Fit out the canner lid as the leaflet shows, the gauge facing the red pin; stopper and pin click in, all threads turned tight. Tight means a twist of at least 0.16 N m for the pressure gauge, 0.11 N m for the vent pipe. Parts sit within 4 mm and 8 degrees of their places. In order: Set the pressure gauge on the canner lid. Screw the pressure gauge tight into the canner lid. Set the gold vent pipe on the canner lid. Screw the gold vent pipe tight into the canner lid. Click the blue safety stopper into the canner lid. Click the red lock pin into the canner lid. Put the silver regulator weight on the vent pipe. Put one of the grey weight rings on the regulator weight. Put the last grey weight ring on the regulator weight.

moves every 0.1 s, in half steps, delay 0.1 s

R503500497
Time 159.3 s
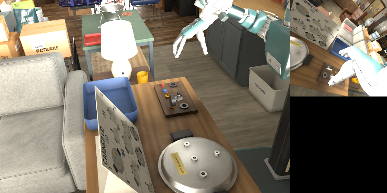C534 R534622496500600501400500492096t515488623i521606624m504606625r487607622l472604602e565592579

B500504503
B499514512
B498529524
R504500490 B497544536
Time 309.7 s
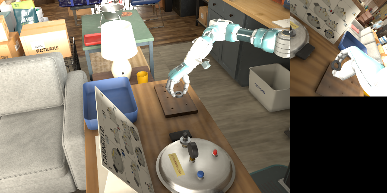C534 R522671493500600500402500479034t516519624i524568626m506568626r490543556l478542551e576632574

R502498387
R504498388
R504498388
R502500387499500501500
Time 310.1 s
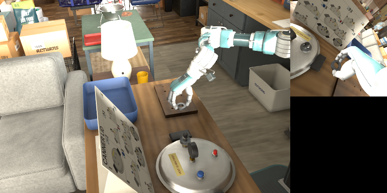C534 R522671474500600500402501479034t516519624i524568626m506568626r490543556l478542551e567633559

R502500387
R503504395
R504508409
R504514433
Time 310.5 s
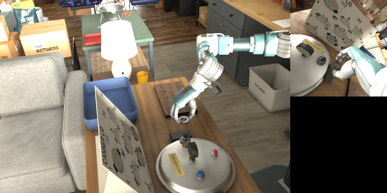C534 R523672449500600500402500479034t516519624i524568626m506568626r490543556l478542551e559635535

R503516457
R503512479
R502506491
hold
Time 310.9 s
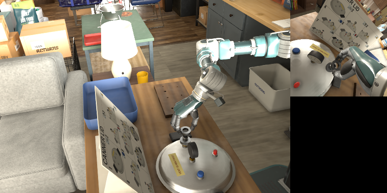C534 R523675441500600500402500479034t516519624i524568626m506568626r490543556l478542551e559636530

hold
hold
R503500500
R503504500
R503510500
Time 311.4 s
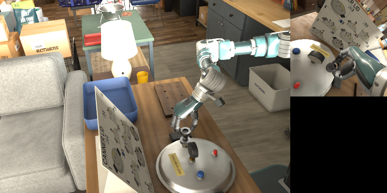C534 R523675442500600500402500479034t516519624i524568626m506568626r490543556l478542551e559637530

R501512499
R501512499
R503510500
R504512498
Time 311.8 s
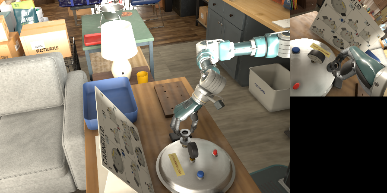C534 R523678441500600500402500479034t516519624i524568626m506568626r490543556l478542551e559638530

R503512500
R501512499
R501510499
R504510498
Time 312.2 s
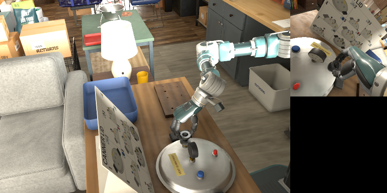C534 R523681442500600500402500479034t516519624i524568626m506568626r490543556l478542551e559639530

R504510498
R503512500
R501512499
R501510499
